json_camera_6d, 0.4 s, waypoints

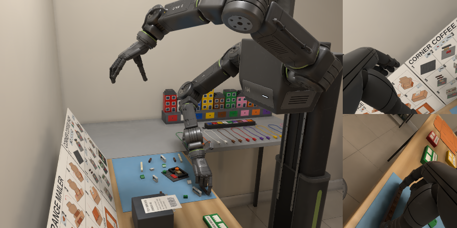R 127 283 1139, -1 96 28, 31 27 -91, 41, tips 13 2 104, 12 74 105, 5 37 55, -8 33 50, -18 33 45. L -131 -110 927, -1 96 29, 96 -7 27, 81, tips 13 10 103, 18 -89 104, 3 -90 105, -11 -90 102, -24 -88 86. Base. Camera 1412, 1 -96 -29
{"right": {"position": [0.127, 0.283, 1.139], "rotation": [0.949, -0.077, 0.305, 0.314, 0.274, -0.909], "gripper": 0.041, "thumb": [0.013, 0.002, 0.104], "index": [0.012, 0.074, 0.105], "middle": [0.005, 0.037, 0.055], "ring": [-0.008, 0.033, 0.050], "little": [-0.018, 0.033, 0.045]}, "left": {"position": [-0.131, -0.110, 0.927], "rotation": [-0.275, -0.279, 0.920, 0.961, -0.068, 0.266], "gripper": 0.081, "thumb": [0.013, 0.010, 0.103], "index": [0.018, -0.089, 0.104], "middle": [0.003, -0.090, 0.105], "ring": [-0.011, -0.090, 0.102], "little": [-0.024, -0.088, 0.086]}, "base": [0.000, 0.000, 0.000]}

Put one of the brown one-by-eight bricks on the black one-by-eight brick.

{"right": {"position": [0.094, 0.237, 1.188], "rotation": [0.910, -0.101, 0.403, 0.415, 0.266, -0.870], "gripper": 0.026, "thumb": [0.013, 0.012, 0.105], "index": [0.014, 0.063, 0.105], "middle": [0.005, 0.038, 0.053], "ring": [-0.008, 0.034, 0.048], "little": [-0.018, 0.034, 0.043]}, "left": {"position": [-0.131, -0.110, 0.927], "rotation": [-0.275, -0.278, 0.920, 0.961, -0.068, 0.266], "gripper": 0.081, "thumb": [0.013, 0.010, 0.103], "index": [0.018, -0.089, 0.104], "middle": [0.003, -0.090, 0.105], "ring": [-0.011, -0.090, 0.102], "little": [-0.024, -0.088, 0.086]}, "base": [0.000, 0.000, 0.000]}
